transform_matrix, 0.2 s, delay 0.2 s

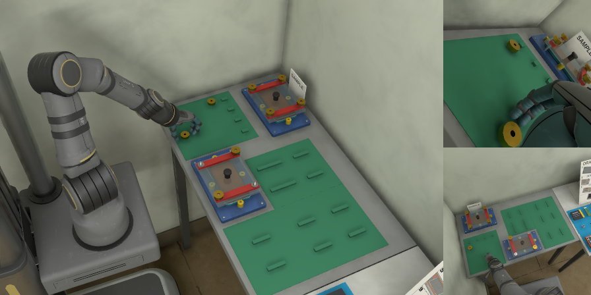R 349 245 815, 0 0 -100, 97 25 0, 40, tips 13 13 104, 17 65 105, 3 66 105. Base. Camera 89 -765 1923, 23 62 -75, 94 -35 0
matrix: -0.246 0.969 -0.003 0.349 0.969 0.246 0.000 0.245 0.001 -0.003 -1.000 0.815; gripper: 0.040; thumb: 0.013 0.013 0.104; index: 0.017 0.065 0.105; middle: 0.003 0.066 0.105
base: 0.000 0.000 0.000

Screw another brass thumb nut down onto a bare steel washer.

matrix: -0.244 0.970 -0.001 0.349 0.970 0.244 -0.002 0.246 -0.001 -0.002 -1.000 0.815; gripper: 0.032; thumb: 0.013 0.018 0.104; index: 0.017 0.061 0.105; middle: 0.003 0.062 0.105
